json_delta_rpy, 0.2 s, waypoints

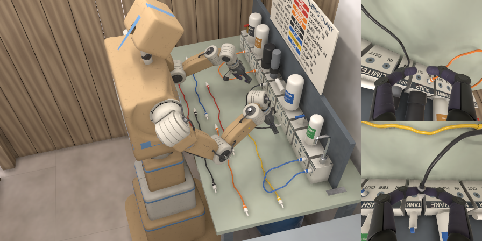R 509 -123 98, 41 0 -91, 7 100 4, 9, tips 0 -14 129, 0 12 130. L 504 203 102, 42 6 -90, -43 89 -14, 17, tips 0 17 130, 0 -17 131. Base. Camera -126 -1111 1428, 14 65 -74, 96 -29 -7

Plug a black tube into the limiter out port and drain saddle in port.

{"right": {"position": {"x": -0.1, "y": 0.0, "z": 0.0}, "rotation": {"roll": 0.0, "pitch": 0.0, "yaw": 0.1}, "grip": 0.00, "thumb": {"thumb_x": 0.0, "thumb_y": 5.5, "thumb_z": -2.7}, "index": {"index_x": 0.0, "index_y": -8.2, "index_z": -4.4}}, "left": {"position": {"x": -0.3, "y": -0.3, "z": -0.6}, "rotation": {"roll": 0.0, "pitch": 0.0, "yaw": -0.1}, "thumb": {"thumb_x": 0.0, "thumb_y": -0.1, "thumb_z": 0.0}, "index": {"index_x": 0.0, "index_y": -0.3, "index_z": 0.1}}, "base": {"forward": 0.0, "left": 0.3, "turn_left": 0.0}}
